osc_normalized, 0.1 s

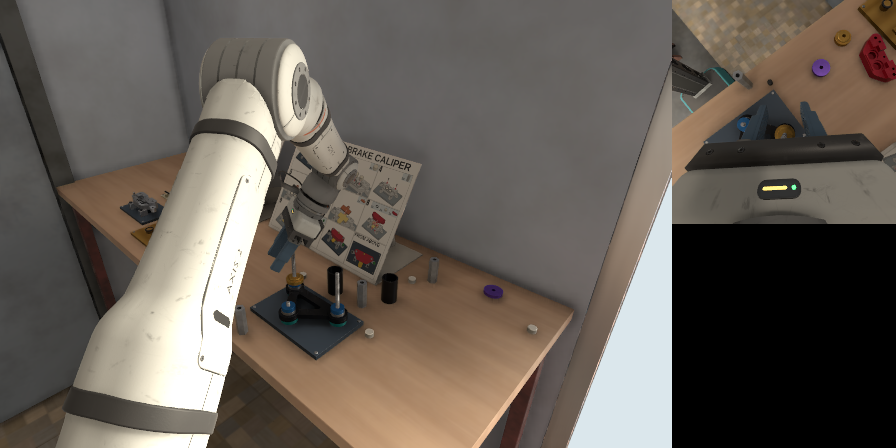R 532 342 105, -45 35 -82, 62 79 0, 46. Base. Camera 46 -217 571, 68 56 -47, 63 -78 -1

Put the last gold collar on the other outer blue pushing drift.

[-0.046, 0.140, -0.017, -0.007, -0.020, 0.025, 0.09, 0.000, 0.000, 0.000]
